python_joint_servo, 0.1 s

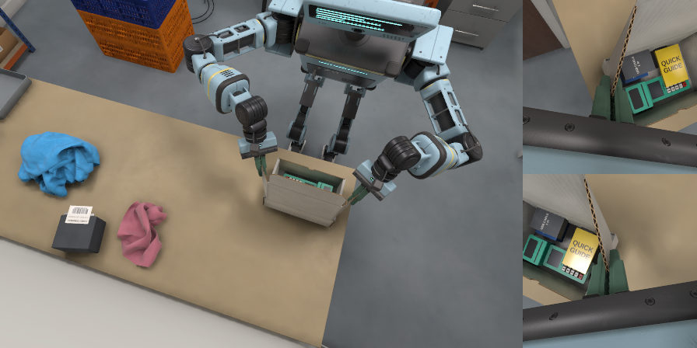R joints 134 43 -87 101 -96 67 27, 618 -147 937, 45 31 -84, 56 -83 -1, 2. L joints 110 36 -54 101 -111 88 25, 619 148 940, 46 -30 -84, -53 -85 2, 3. Torso joints 288. Base. Camera 1007 -27 1848, -38 -12 -92, -32 95 1
right.servo_j([2.333, 0.753, -1.523, 1.770, -1.667, 1.175, 0.478])
right.gripper.move(0.002)
left.servo_j([1.925, 0.635, -0.949, 1.771, -1.936, 1.542, 0.433])
left.gripper.move(0.003)
torso.move(0.288)
base.move(0.000, 0.000, 0.000)

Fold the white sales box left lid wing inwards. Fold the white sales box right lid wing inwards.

right.servo_j([2.369, 0.687, -1.557, 1.820, -1.791, 1.258, 0.817])
right.gripper.move(0.000)
left.servo_j([1.954, 0.572, -0.997, 1.803, -2.055, 1.642, 0.728])
left.gripper.move(0.000)
